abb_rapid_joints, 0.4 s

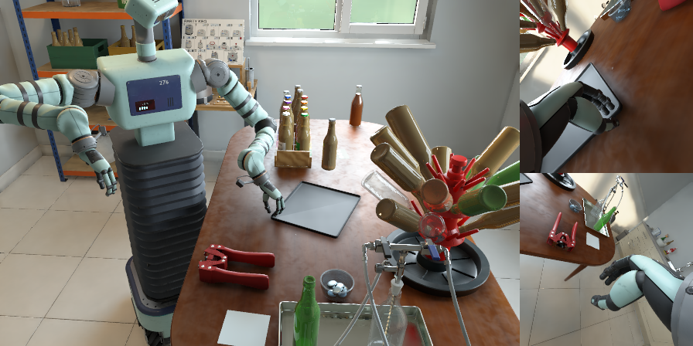R joints 71 86 -63 125 87 -65 63, 470 -240 277, 0 0 -100, 94 34 0, 30, tips 12 18 104, 20 61 105, 5 61 106. L joints 15 41 -31 110 35 -102 109, 436 297 19, 0 -1 -100, -81 -59 0, 15, tips 13 -26 104, 20 -53 105, 6 -53 105. Torso joints 266. Base. Camera 1575 -291 899, -79 37 -49, 43 90 0
T_ROB_R: MoveAbsJ [71.3,85.6,-62.7,124.6,87.3,-65.5,62.5], vmax, fine, tool0;
T_ROB_R: g_MoveTo 30.2;
T_ROB_R: Set_thumb [12.4,17.9,104.4];
T_ROB_R: Set_index [20.5,60.7,105.2];
T_ROB_R: Set_middle [5.0,60.7,105.7];
T_ROB_L: MoveAbsJ [14.5,41.2,-30.7,110.3,35.0,-101.8,109.3], vmax, fine, tool0;
T_ROB_L: g_MoveTo 14.6;
T_ROB_L: Set_thumb [12.6,-25.9,104.3];
T_ROB_L: Set_index [20.2,-53.3,105.0];
T_ROB_L: Set_middle [5.6,-53.0,105.4];
Set_torso [265.5];
Set_base [0.0,0.0,0.0];

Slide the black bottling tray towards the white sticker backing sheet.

T_ROB_R: g_MoveTo 30.3;
T_ROB_R: Set_thumb [12.1,18.4,104.1];
T_ROB_R: Set_index [20.2,60.0,105.3];
T_ROB_R: Set_middle [5.0,60.0,105.4];
T_ROB_L: MoveAbsJ [14.5,41.1,-31.1,109.7,34.3,-101.0,109.2], vmax, fine, tool0;
T_ROB_L: g_MoveTo 8.0;
T_ROB_L: Set_thumb [12.6,-30.9,104.3];
T_ROB_L: Set_index [20.2,-49.3,105.0];
T_ROB_L: Set_middle [5.5,-47.9,105.3];
Set_base [0.0,0.1,0.0];
